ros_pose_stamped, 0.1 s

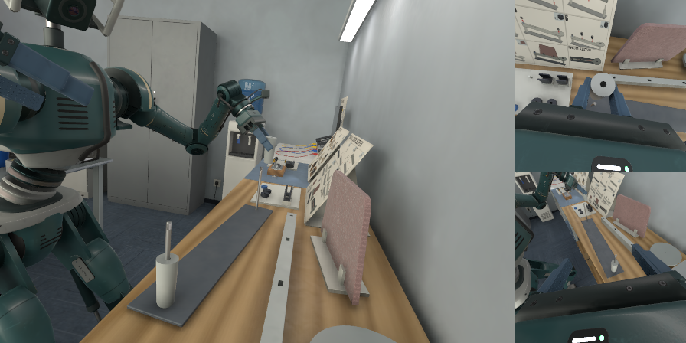R 316 -300 320, 40 80 -44, 92 -37 15, 110. L 501 284 219, 72 -9 -69, -12 -99 -1, 32. Base. Camera 615 -601 337, -16 96 -22, 98 19 11
right_pose: {position: {x: 0.3160, y: -0.2995, z: 0.3202}, orientation: {x: -0.682, y: -0.506, z: -0.471, w: 0.240}}
right_gripper: {position: 0.1100}
left_pose: {position: {x: 0.5009, y: 0.2835, z: 0.2194}, orientation: {x: 0.918, y: -0.059, z: 0.391, w: 0.022}}
left_gripper: {position: 0.0322}
base: {forward: 0.0000, left: 0.0000, turn_left: 0.000}

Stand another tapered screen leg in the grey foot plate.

right_pose: {position: {x: 0.3159, y: -0.2996, z: 0.3203}, orientation: {x: -0.682, y: -0.506, z: -0.471, w: 0.240}}
left_pose: {position: {x: 0.4959, y: 0.2841, z: 0.2174}, orientation: {x: 0.918, y: -0.058, z: 0.391, w: 0.022}}
left_gripper: {position: 0.0262}
base: {forward: 0.0000, left: 0.0002, turn_left: 0.000}
